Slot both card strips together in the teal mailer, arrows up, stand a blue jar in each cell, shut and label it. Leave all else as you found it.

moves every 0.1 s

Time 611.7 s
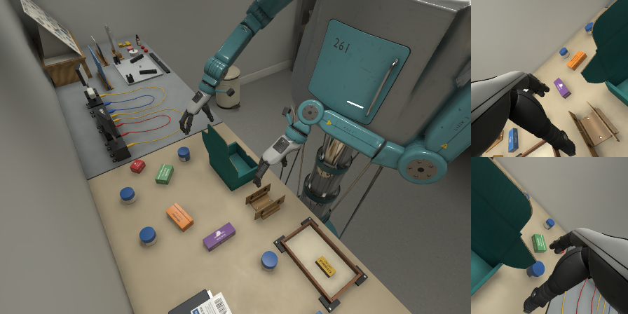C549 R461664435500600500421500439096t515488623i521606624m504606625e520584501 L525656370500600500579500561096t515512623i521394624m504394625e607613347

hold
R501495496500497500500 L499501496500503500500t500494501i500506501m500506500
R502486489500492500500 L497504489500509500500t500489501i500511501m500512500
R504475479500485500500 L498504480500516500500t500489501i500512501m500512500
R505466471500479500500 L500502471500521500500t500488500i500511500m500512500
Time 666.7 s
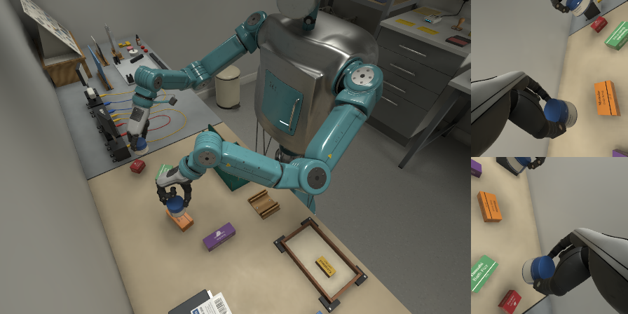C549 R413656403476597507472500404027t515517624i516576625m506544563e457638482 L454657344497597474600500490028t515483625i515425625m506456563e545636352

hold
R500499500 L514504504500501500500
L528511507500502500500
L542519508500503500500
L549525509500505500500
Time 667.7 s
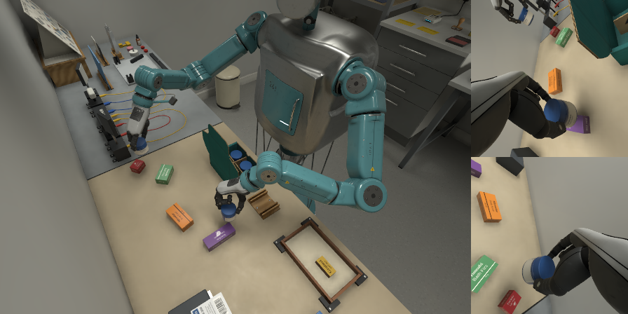C549 R413656403475597507472500404027t515517624i516576625m506544563e457638482 L494679352493597475596500473028t515483625i515425625m506456563e586649347

L552520523500513500500
L547508532500515500500
L539497541500516499500
L524488549500513499500
L508483554501509499500
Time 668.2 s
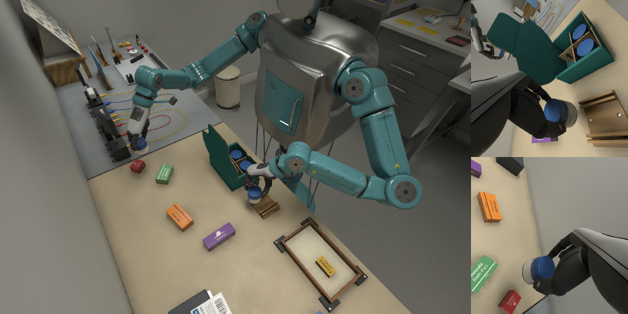C549 R413656403475597507472500404027t515517624i516576625m506544563e457638482 L513679373487596477587500450028t515484625i515425625m506456563e606645346

L489484555501502499500
L475488553500495499500
L465494549500490500500
L462499544500488500500
L468504534501489500500
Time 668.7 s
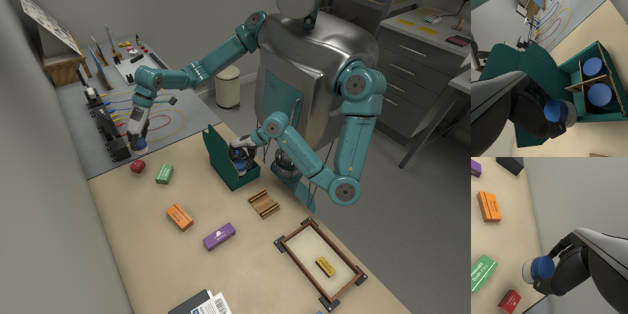C549 R413656403475597507472500404027t515517624i516576625m506544563e457638482 L499676398491597476592499461028t515483625i515425625m506456563e578661360

L477506523500491501500
L489505511500495501500
L497502504
hold
hold
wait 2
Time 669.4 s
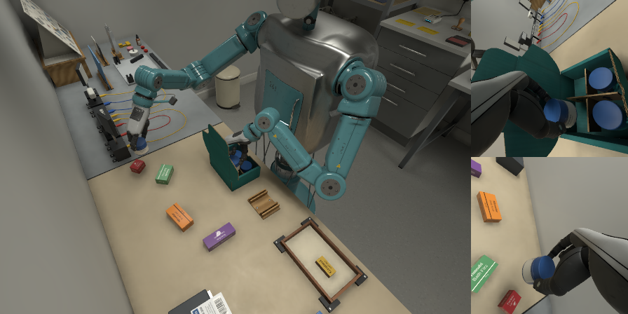C549 R413656403475597507472500404027t515517624i516576625m506544563e457638482 L494678403492597476595500467028t515483625i515425625m506456563e571664367

L500499499
Lt502488498m500499500
hold
hold
L500509500t500489498
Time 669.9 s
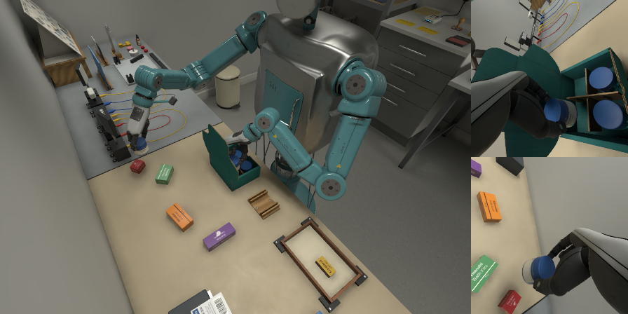C549 R413656403475597507472500404027t515517624i516576625m506544563e457638482 L494678402491597476594500467028t516483624i515425625m506455563e571664367

L500519499
L501525499
L501526500
L500523501
L500520501
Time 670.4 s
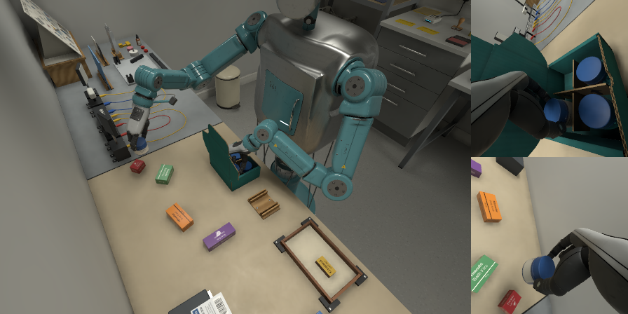C549 R413656403475597507472500404027t515517624i516576625m506544563e457638482 L494691402492597476594500467028t516483624i515425625m506455563e578666368

L500516500
L501513500
L500510500
L500507500
L500503500
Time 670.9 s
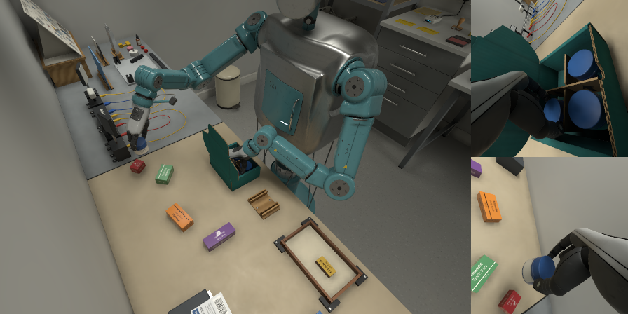C549 R413656403475597507472500404027t515517624i516576625m506544563e457638482 L494696402492597476594500467028t516483624i515425625m506455563e580667369

hold
hold
L500500500
R505501506500498500500 Lt499494499i500505499
R514504516500496500500 Lt501500500i500500501
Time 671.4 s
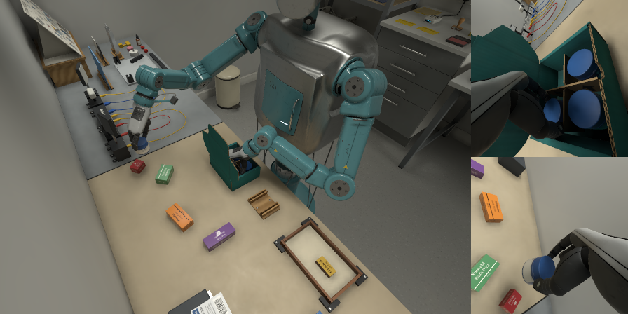C549 R414656405475597506474500403027t515517624i516576625m506544563e457639483 L494697402492597476594500467029t516484624i515425625m506455563e581667369

R522509530500494500500t501511499m500501500 Lt500501500i500499500
R528512541500494500500 Lt500501500i500499500
R531514547500494500500 L500496500
R533515549501494499500 L500488500
R534515549501493499500 L501478500
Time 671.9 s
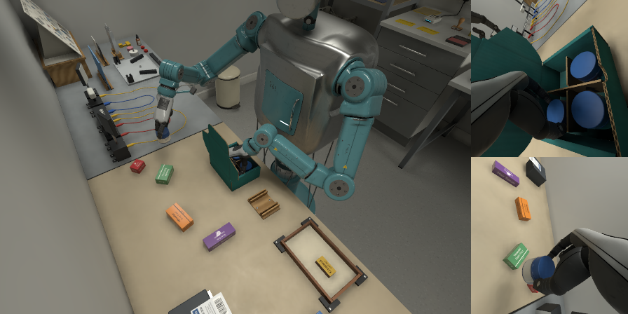C549 R430663427474597504485500401028t515517625i516575625m506545563e462650506 L494693402492597476594500467031t516485624i515423625m506455563e580667369

R535515548501492500500 L503468499502500501500
R539514544500488500500 L510466496506501502500m500501505
R545513538501483499500 L520471490512502504500i500499500m500502507
R551511528501479499500e519498542 L526478486516503506500t499499500m500502508
R555510516501477500500 L527483484517504507500m500500506
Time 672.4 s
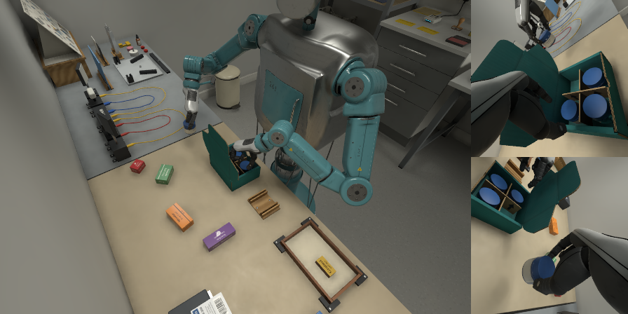C549 R453670446474596497513500401028t515517625i516575625m506545563e472651533 L503678399484599494593513465030t515485624i515422625m506457571e588663361

R556509500501479500500 L523484482518504507500m500500504
R554508484501486500500 L517480480518504507500
R548507469500497499500 L510475478518504506500
R540507457500508499500e514533445 L503470476519504506500m500500501
R531507452500516499500e520533436 L495467475519503507500
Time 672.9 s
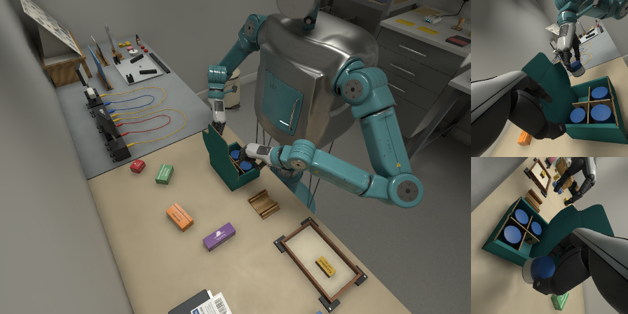C549 R478674433474596495521501402028t515517625i516575625m506545563e478661523 L508665389473592527587536467029t515484624i515422625m506457574e609646348

R524507452499520499500 L489466475519503507500
R516507461499519500500 L484469477519504507500
R510507473500514500500 L480472478519504507500e483512503
R505506484500509500500 L479477482519504507500
L481483487518504507500
